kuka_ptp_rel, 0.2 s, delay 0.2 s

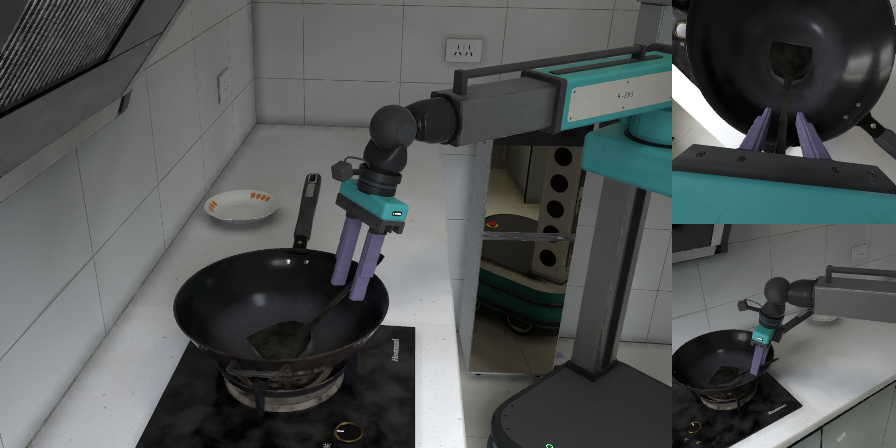R joints 8 90 192 0 -73 0, 832 -104 138, 29 -4 -96, -13 -99 0, 46. Torso joints 679. Camera 1480 657 719, -57 -70 -43, -78 63 1

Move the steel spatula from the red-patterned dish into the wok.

PTP_REL {A1 0.01, A2 0.48, A3 -1.6, A4 0.00, A5 -0.48, A6 -0.02}
GRIP(45.9)
